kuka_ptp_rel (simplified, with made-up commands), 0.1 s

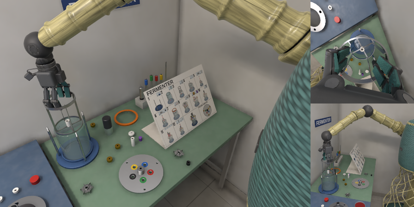R joints 117 -3 33 64 -33 -62 6, 908 66 308, -1 -1 -100, 50 -87 0, 82. Torso joints 752. Base. Camera 208 408 784, 46 -66 -59, -83 -56 -2

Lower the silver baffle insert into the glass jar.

PTP_REL {A1 -0.22, A2 -0.03, A3 -0.14, A4 0.08, A5 -0.04, A6 0.35, A7 0.03}
GRIP(83.3)
